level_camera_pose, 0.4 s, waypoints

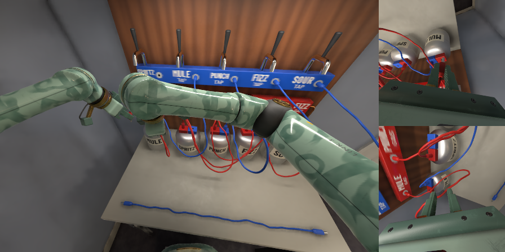R -106 307 324, -9 86 51, 18 52 -84, 27. L -256 338 414, 24 88 42, -78 -9 62, 14. Base. Camera 614, 0 69 72, 100 0 0
R474577331491586551518552416027 L436584353524588542422491562014 B500500500

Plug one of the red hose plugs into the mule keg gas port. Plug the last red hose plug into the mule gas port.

R488584310504596527501527404027 L445594371533580551416500554000
